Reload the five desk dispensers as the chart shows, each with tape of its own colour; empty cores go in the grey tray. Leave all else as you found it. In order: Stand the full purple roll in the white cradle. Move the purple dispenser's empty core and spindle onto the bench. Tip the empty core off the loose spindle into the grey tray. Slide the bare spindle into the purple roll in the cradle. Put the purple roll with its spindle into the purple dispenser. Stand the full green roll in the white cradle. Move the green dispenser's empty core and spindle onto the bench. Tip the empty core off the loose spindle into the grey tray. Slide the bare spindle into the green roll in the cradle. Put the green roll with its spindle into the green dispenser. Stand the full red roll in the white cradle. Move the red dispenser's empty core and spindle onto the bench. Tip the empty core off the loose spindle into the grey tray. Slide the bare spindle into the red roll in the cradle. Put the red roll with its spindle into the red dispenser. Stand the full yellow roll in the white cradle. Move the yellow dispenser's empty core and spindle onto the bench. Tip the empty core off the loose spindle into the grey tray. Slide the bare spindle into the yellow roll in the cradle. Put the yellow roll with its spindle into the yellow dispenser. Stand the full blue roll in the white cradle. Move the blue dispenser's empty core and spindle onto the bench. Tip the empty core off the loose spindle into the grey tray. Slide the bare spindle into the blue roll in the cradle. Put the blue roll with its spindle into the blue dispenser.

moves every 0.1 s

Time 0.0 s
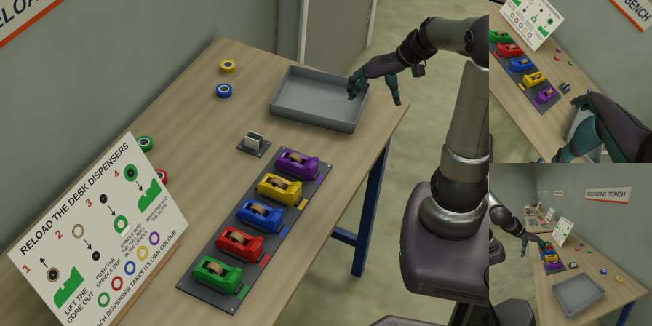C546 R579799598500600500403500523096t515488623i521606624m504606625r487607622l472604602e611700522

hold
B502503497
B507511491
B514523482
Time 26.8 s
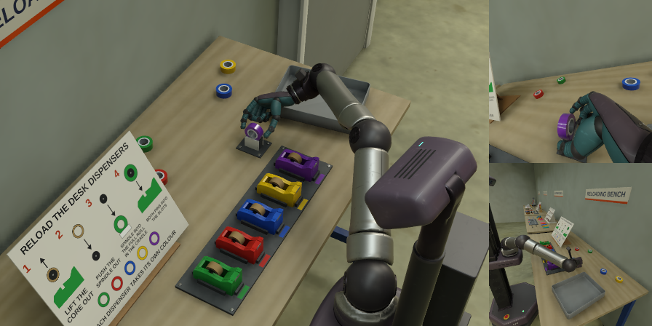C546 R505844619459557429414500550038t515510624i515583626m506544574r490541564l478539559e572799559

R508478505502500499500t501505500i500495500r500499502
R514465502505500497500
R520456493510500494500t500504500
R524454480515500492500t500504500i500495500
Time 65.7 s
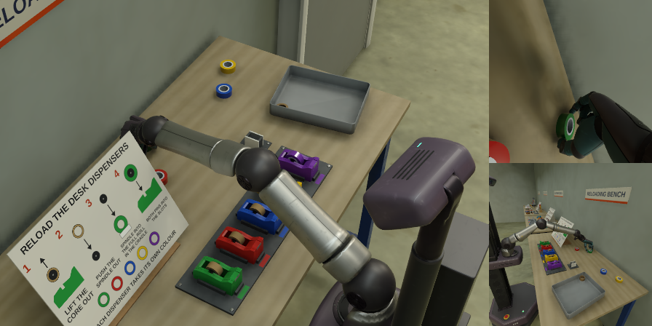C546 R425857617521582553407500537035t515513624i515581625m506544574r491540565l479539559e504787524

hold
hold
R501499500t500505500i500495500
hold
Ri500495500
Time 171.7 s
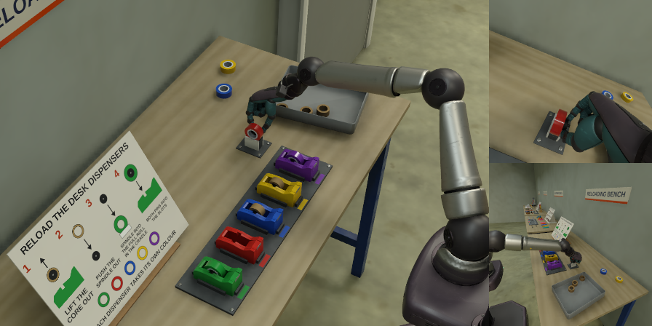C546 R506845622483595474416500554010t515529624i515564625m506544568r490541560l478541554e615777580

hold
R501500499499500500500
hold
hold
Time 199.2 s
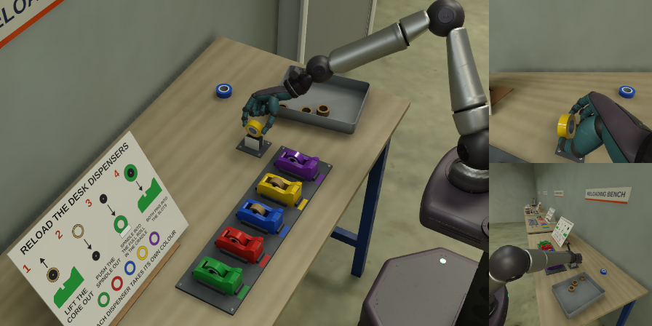C546 R504841618464570439414501551029t515516624i515575625m507545562r490543556l478542550e628770644

hold
R500501500500499501500
R500504500
R500504499
R499503498
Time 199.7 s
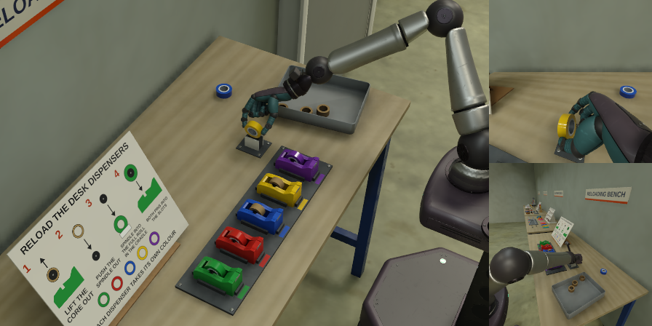C546 R504842618464570438413500550029t515516624i515575625m507545562r490543556l478542550e628772646

R500502498498500501500
R501504500496500502500
R503505502492500505500
R503506504489500507500
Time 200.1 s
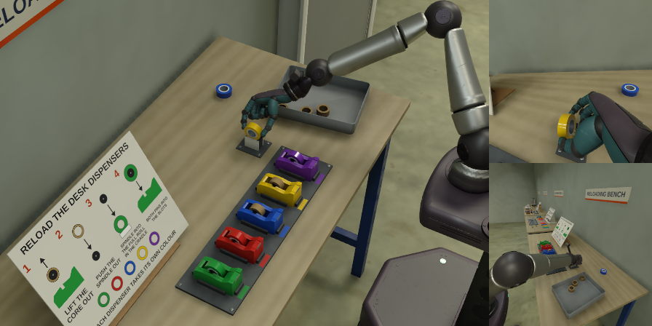C546 R504843618463567435413500550029t515516624i515575625m507545562r490543556l478542550e628775649

R504506505488500507500
R503503504492500505500
R502501501
hold
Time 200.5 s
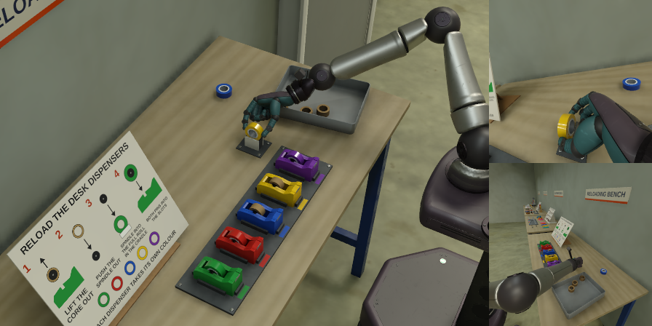C546 R504845619459557429413500550029t515516624i515575625m507545562r490543556l478542550e632786658

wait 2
Rt501510499i501491499
Rt500502500i500498500
Rt500499500i500502500
Rt500497500i500503500
Rt500494500i500507500m500500501r500499501l500500501
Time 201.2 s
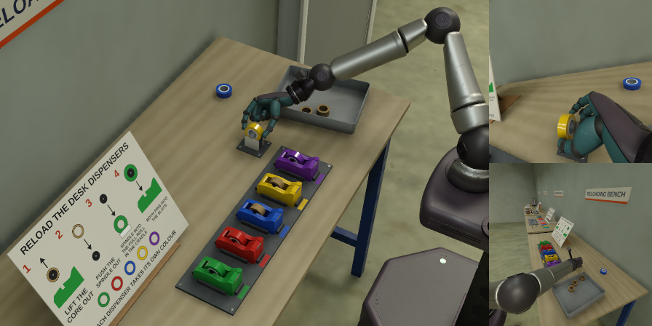C546 R504845619459557429413500550032t515514624i515578625m507545562r490543556l478542550e631786658

Rt500494500m500499505r500498504l500498504
Rt500497500m500498507r500499503l501497504
Ri500501500m500498508r500499506l500499504
Rm500500506l500500502
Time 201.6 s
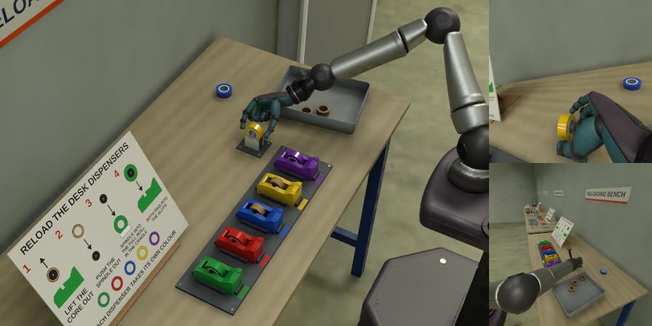C546 R504845619459557429413500550039t515510624i515583626m507543569r490541560l478540554e631786658

Rm500500504r500499502l500500502
R501498500m500501503r500500502l500500502
Rr500500502
R501496501l500500502
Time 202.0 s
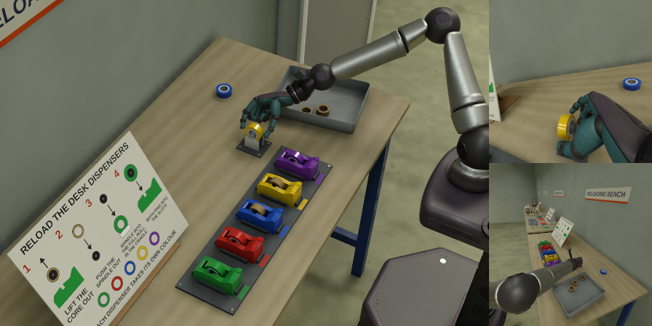C546 R504844619459557429413500550039t515510624i515583626m507544574r490541564l478540557e632786658

R503491504r500500502
R506482504501500499500t500508500i500495500r500499502l501499502
R511470496505500497500t500510500
R514464481510500495500t500504500
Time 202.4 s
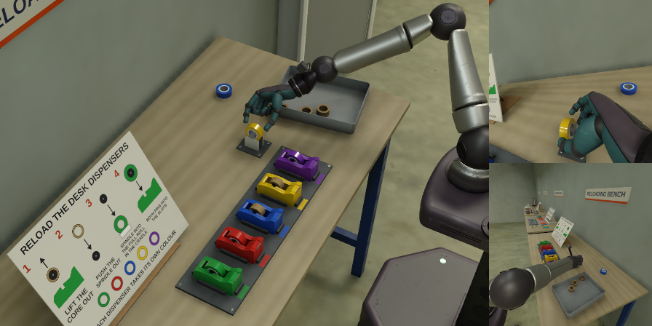C546 R506838619460560431413500550030t515517625i515579626m507544574r490540566l479539559e634781656

R515468461515500492500t500503500i500495500
R514479445518500490500t500499500i500498500
R513488436520500489500t500505499i500494499m500500499r500500499l500500499
R513493434520501490500t500499500i500499500m499500500r500501500l500500501e491448400
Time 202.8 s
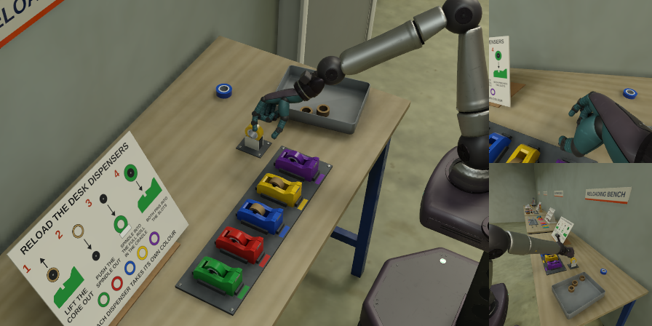C546 R511832601468577445413500550025t515519624i515574625m507544574r490540566l479539559e632757629

R513495436520501491500t500505499i500494499m500500499r500500499l500500499e495463409
R514497439519501491500t500501500i500499500m500500501r500500501l500500501e498477425
R513501444518501491500t500507499i500494499m500500499r500500499l500500499
R511505449516501492500t500499501i500502501m500500501r500500501l500500501
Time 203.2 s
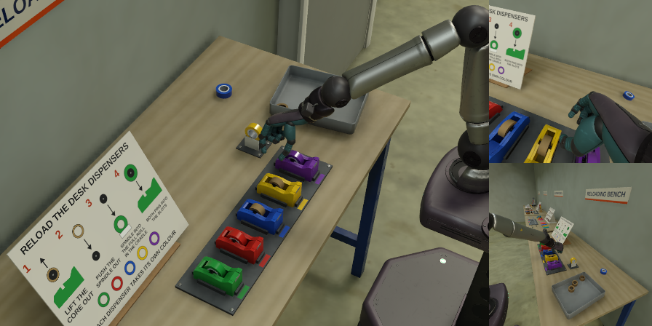C546 R516833581478591465414498550020t515523624i515571625m506544573r490540566l478539559e631747601

R508511459513501494500
R506516472509500496500
R504518485505500497500t500499500i500501500
R503517494
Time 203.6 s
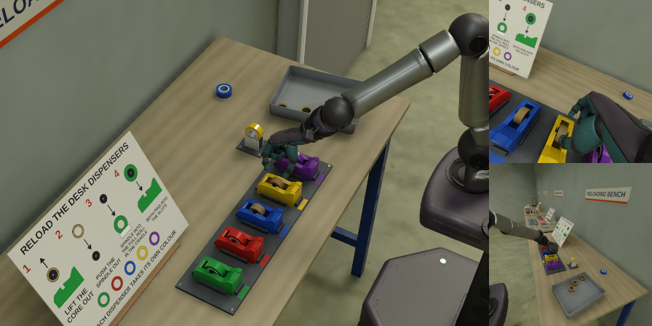C546 R517838572482595474414498550024t515520625i515574626m506544574r490540567l478539560e627746593

R502511498
R502506499
hold
hold
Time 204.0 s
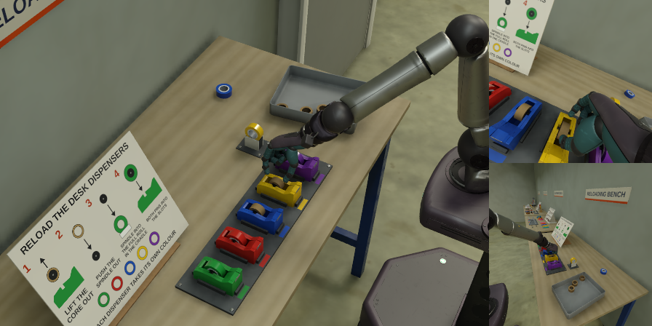C546 R518841571483595474414498550024t515520625i515574626m506544574r490540567l478539560e625747592

hold
hold
hold
R501499501
R501499502
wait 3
R502504499
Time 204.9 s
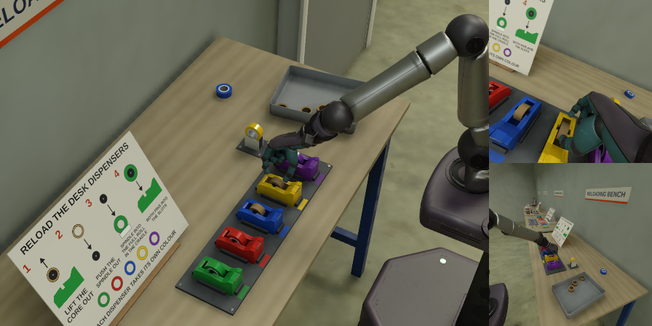C546 R518841572483595474414498550024t515520625i515574626m506544574r490540567l478539560e625747592

R502509499
R502514499
R502514500
R502511500
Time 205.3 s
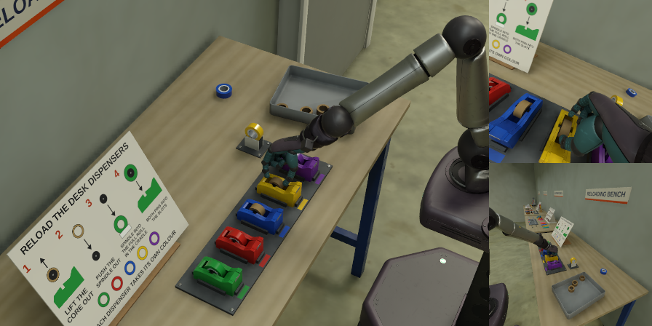C546 R518845571483595474414498550024t515520625i515574626m506544574r490540567l478539560e623747591

R501508500
hold
hold
hold
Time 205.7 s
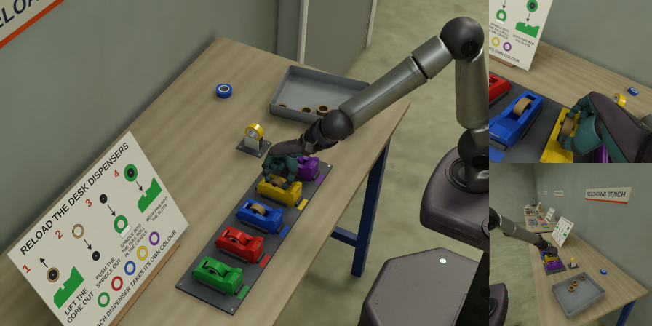C546 R518847571483595474414498550023t515520625i515572625m506544574r490540567l478539560e622748591

Rt500506500i500495500
hold
Ri500495500
Rt500502499i500498499r500500499
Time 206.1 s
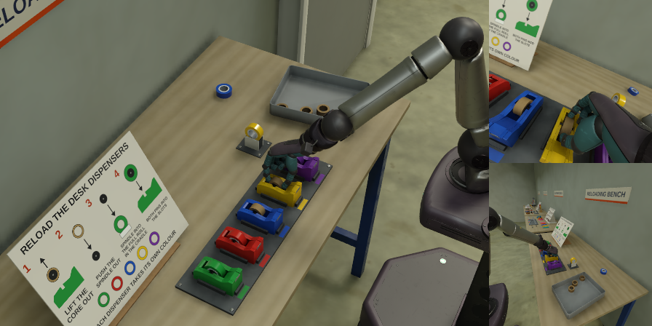C546 R518847571483595474414498550019t515523625i515570626m506544574r490540567l478539560e622748591

Rt500506498i500493498m500500498r500500498l501500499
Rt500511497i501489497m500500497r500500497l501500497
Rt501512498r500500497
Rm500500497r500500497l501500497
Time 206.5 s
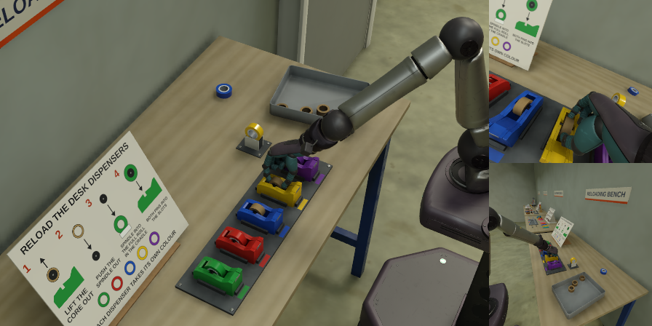C546 R518847571483595474414498550017t515524624i515569625m507544572r490540563l479539557e622748591

Rm500500497r500500497l501500497
Rm500500497r500500497
Ri502489498m500500497r500500497l500500498
Rm500500497r500500497l500500498
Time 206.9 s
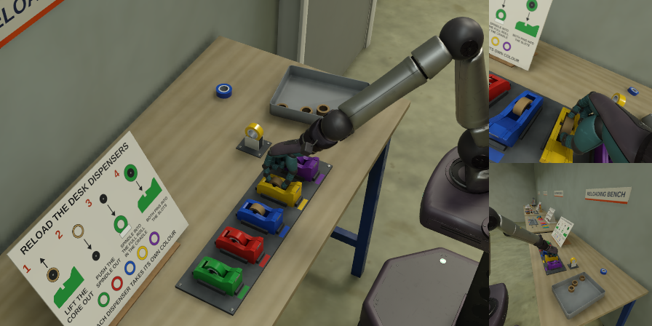C546 R518847571483595474414498550017t515524624i515569625m507544568r491540560l479539555e622748591

R502498501
R502494501m500500497r499501498l500501498
R502487501
R501477501
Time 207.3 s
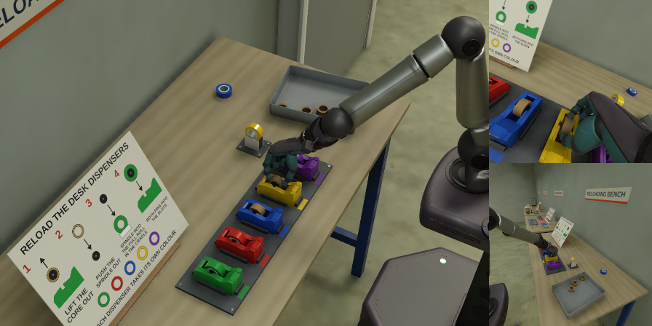C546 R518844571483595474414498550017t515524624i516569625m507544565r490540558l479540552e623748591

R500468503m500501498r500501499l500501499
R496459514499500499500
R492455527499500498500
R487460541498500497500r500501499l500501499
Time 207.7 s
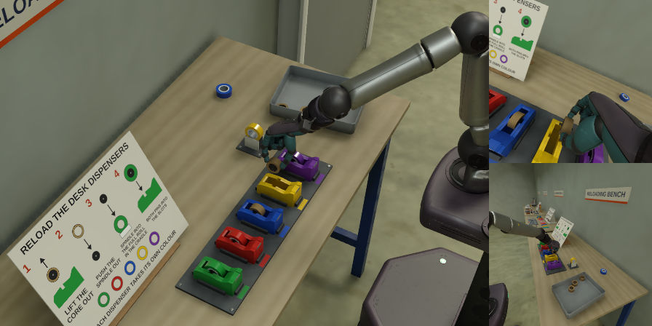C546 R516833575484595474414499551018t515524624i516569625m507545563r490541557l478541552e628746594

R483470551498500496500e497505527
R481482558497500496500
R480491562497500496500
R480496563498499497500
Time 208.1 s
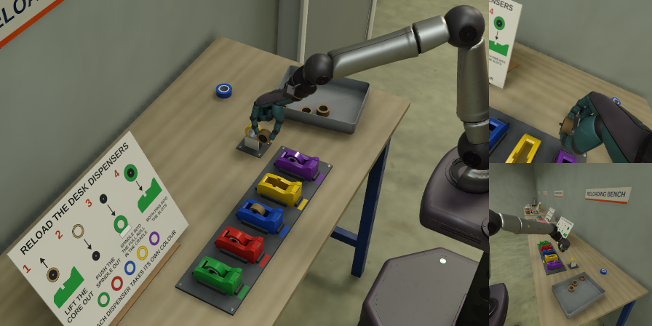C546 R509825597489595471414505551018t515524624i516569625m507545563r490542556l478542551e626749604

R480498562498499497500
R480499563498500497500
R480500563498500497500
R480501563498500497500
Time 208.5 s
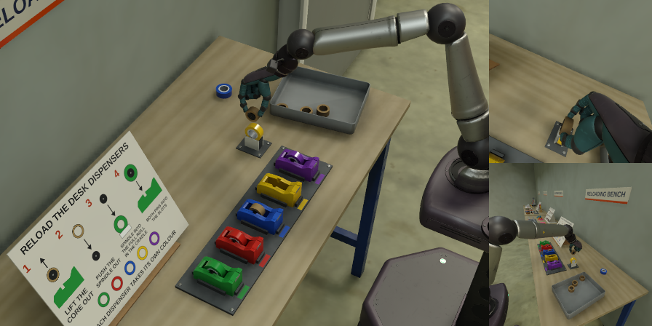C546 R502825619493595469414510550018t515524624i516569625m507545563r490542556l478542551e619755616

R480503562498500496500
R481510560498501496500
R482520556498500496500
R485534547498500496500
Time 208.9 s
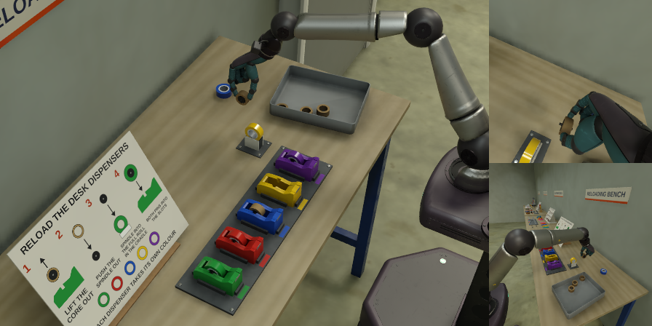C546 R495829639498594466415516549018t515524624i516569625m507545563r490542556l478542551e609766627

R488544539498500497500e475537526
R491546527498500497500e480533521
R494542519e485527516
R497535511e490519510
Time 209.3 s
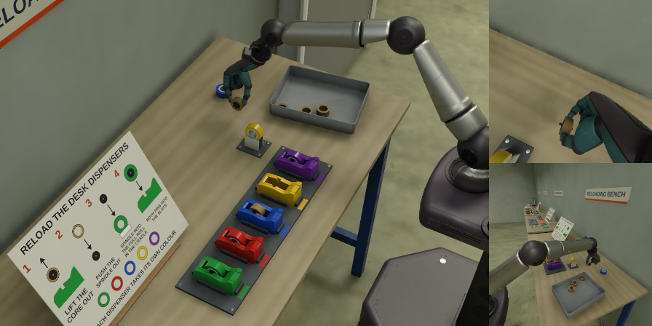C546 R492845649501593464415520549018t515524624i516569625m507545563r490542556l478542551e602777635

R500530505e493513507
R501521502500501500500e496508504
R501514500e497505503
R501507500
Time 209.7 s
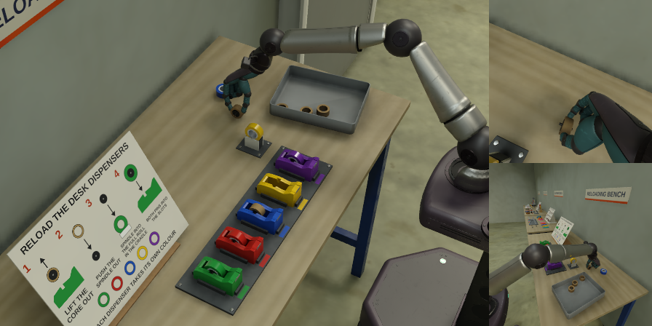C546 R492852649501593463415521549018t515524624i516569625m507545563r490542556l478542551e601781637

Rt501508498i500492498r500501500
Rt500503500i500497500
Rt500499500i500501500r500499500
Rt500497500i501503500r500499500
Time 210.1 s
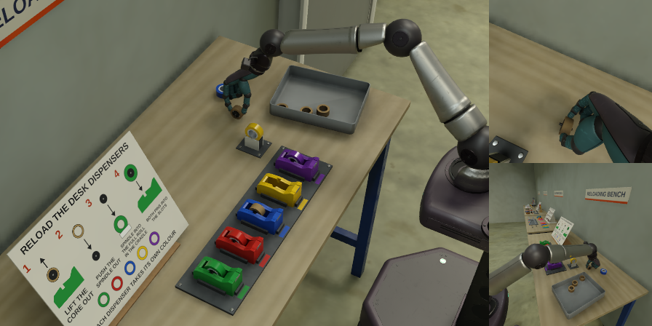C546 R492852649501593464416520549020t515523625i516570626m507545563r490542556l478542551e601781637

Rt500495500i501505500
Rt500494500i500507500m500499505r500500503l500499504
Ri499505500m500500506r500499503l500499503
Rt500498500i499502500m500500506r500499507l501498506
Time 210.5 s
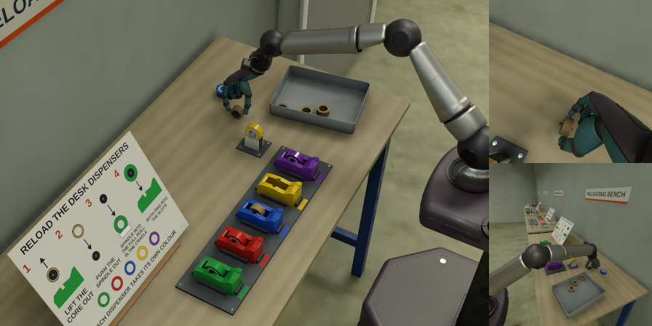C546 R492853649501593464416520549029t515517625i516577626m507544568r490541559l478541554e601781637

Rm500500506l500500503
Rl500500503
Rm500499504r500500502l500500502
Rr500500502
hold
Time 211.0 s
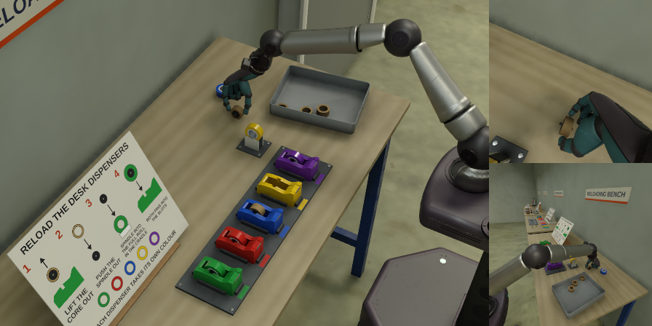C546 R492853649501593464416520549028t515517625i515576626m507543574r490540565l478540558e601781637

Rr500500502l500500501
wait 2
R500499498505499499500l501499501
R499498495510498498500
R498498491516497497500
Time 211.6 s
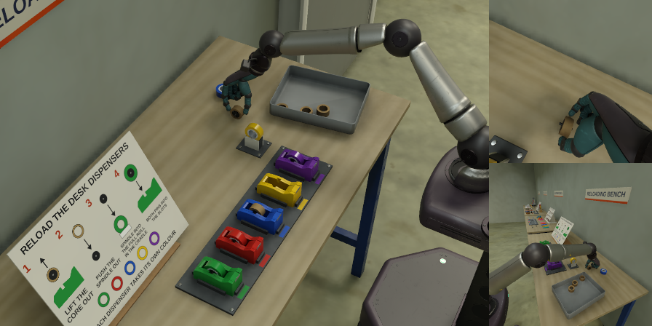C546 R491853649502595468415519550028t515517625i515576626m507543574r490540566l479539560e600780635

R498498489519496497500
R496498488521496497500
R496499487521497497500
R495501485521498497500
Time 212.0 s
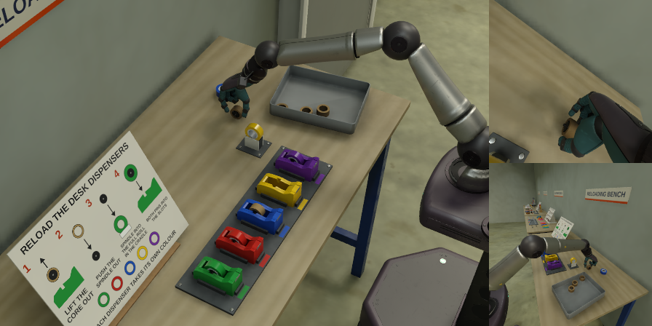C546 R490853646507599491414511549028t515517625i515576626m507543574r490540566l479539560e596775625

R494503486521499497500
R490502491519500497500
R486501498516500497500
R483501505512500498500
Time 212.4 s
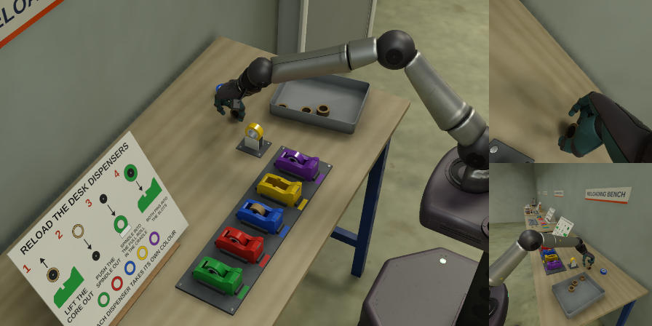C546 R487853643511599512413503550028t515517625i515576626m507543574r490540566l479539560e590774614

R483500509509499498500
R489500510506499499500
R496499509
R501499507
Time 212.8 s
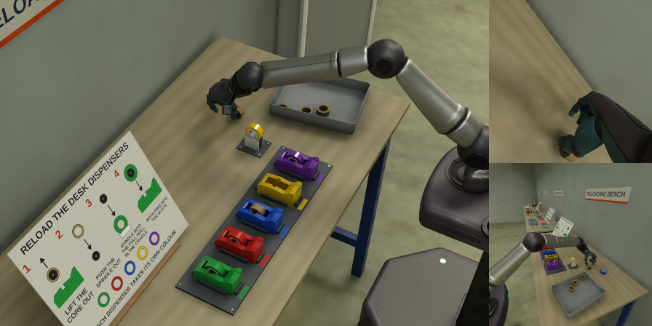C546 R482854647513597522413500549028t515517625i515576626m507543574r490540566l479539560e586779612

R503499505
R503500503
R503500502
R502500503
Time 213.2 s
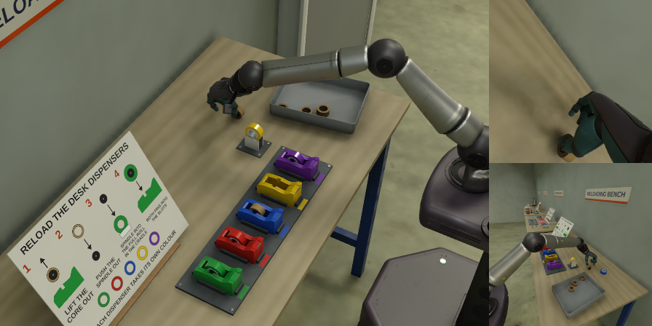C546 R483854648513597522413500549028t515517625i515576626m507543574r490540566l479539560e586778612

R502500503
R503500503
hold
hold
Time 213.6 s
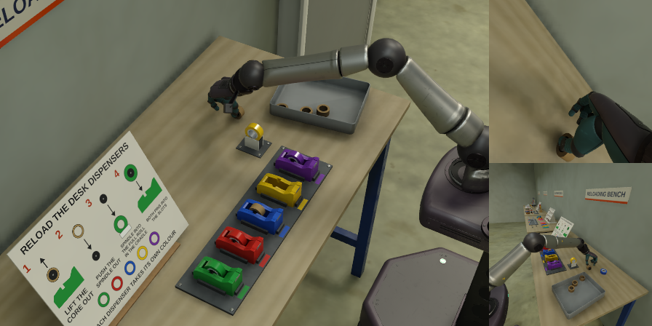C546 R483854649513597522413500549028t515517625i515576626m507543574r490540566l479539560e586778613

Rt500506500i500495500
R503497497499500501500
R505492494496500502500t500502500i500498500
R512482490491500505500t500506499i500494499m500500499r500500499l500500499
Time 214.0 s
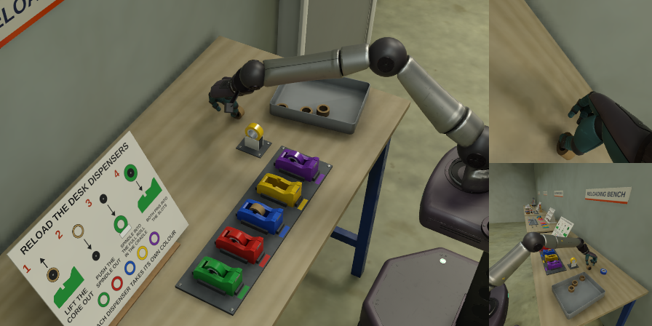C546 R483854648512597522413500549021t515522625i515572626m507543574r490540566l479539560e587777613

R519475490486500508500t499500500i500499500m499500500l500501500
R524476500483500510500t500504499i500495499
R525483513481500511500t500499500i500501500m500500501l500500501
R523493525479500511500r500500501e536496544
